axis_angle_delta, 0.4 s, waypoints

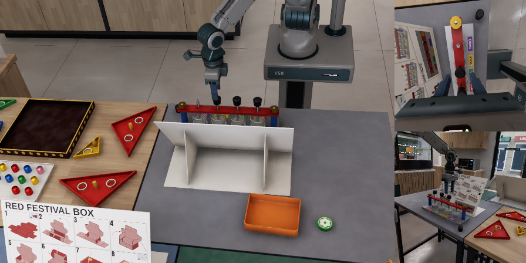R 457 -269 182, 0 0 -100, -100 -2 0, 46. Base. Camera 1676 6 1202, -69 -21 -69, -19 98 -10

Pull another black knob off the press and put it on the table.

position: 0.0 0.0 -3.6; rotation: 0.51 0.85 -0.09 0.1
base: 0.0 0.0 0.0
